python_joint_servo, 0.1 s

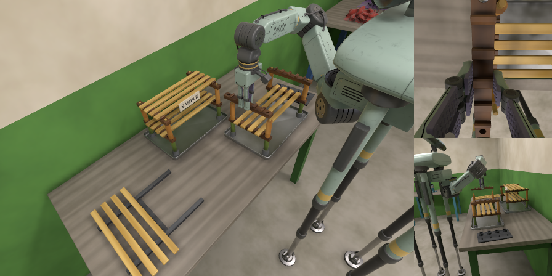R joints 39 113 -58 128 128 -98 90, 472 174 1016, 0 0 -100, 15 -99 0, 23. Torso joints 616. Base. Camera 1 667 1552, 58 -37 -73, -61 -78 -10
arm.servo_j([0.677, 1.966, -1.020, 2.239, 2.225, -1.709, 1.571])
arm.gripper.move(0.023)
torso.move(0.616)
base.move(0.000, 0.000, 0.000)

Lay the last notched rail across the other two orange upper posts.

arm.servo_j([0.719, 1.939, -1.009, 2.266, 2.218, -1.719, 1.553])
arm.gripper.move(0.000)
